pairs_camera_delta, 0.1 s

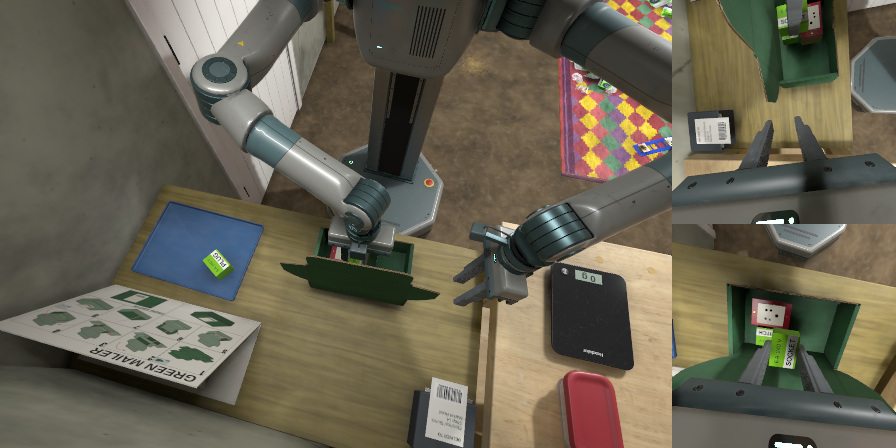R 53 95 815, 1 50 87, 98 18 -12, 46. L 266 140 725, -23 49 84, 17 -83 53, 40. Base. Camera 896, -3 -42 -91

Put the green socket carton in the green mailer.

R: position x=+54 y=+18 z=-7 rotation rx=-0.4 ry=+0.1 rz=+0.0 grip=-2 | L: position x=+0 y=+0 z=+0 | base forward=+0 left=+0 turn_left=+0.0
